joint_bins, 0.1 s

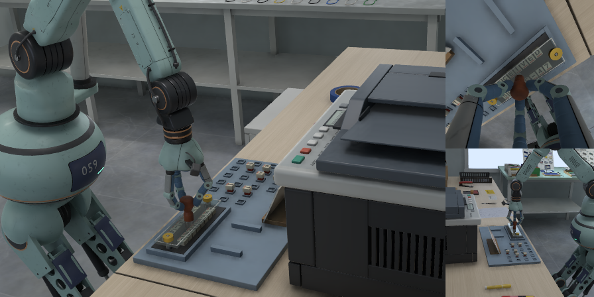R joints 17 32 110 5 30 140, 425 -136 95, -1 0 -100, -94 -33 1, 25, tips 0 -21 146, 17 10 145, -18 11 146. Torso joints 272. Base. Camera 1126 -1231 811, -44 80 -42, 89 44 -9

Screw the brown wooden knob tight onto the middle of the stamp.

128 128 128 127 128 152 18 128 128 128 128 128 128 128 128 128 128 128 128 128
